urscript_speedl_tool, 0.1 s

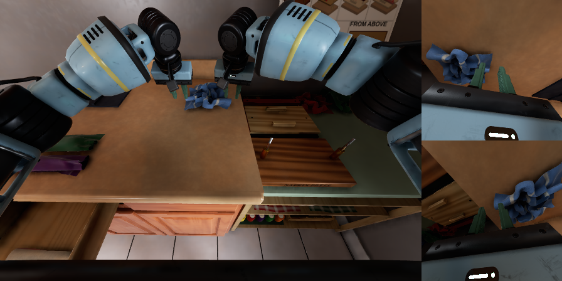R 77 273 467, 7 94 33, -97 -1 23, 29. L -110 272 462, 2 94 34, -100 1 4, 29. Base. Head 0 49. Camera 1259, 0 75 66, 100 0 0

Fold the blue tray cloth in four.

speedl(in_tool([-0.030, 0.031, 0.072, -0.02, 0.05, -0.09]), a=5) # right
rq_move(188) # right
speedl(in_tool([-0.026, -0.007, 0.084, 0.05, 0.05, 0.10]), a=5) # left
rq_move(187) # left
set_base([0.000, 0.000, 0.00])
set_head([0.00, 0.00])
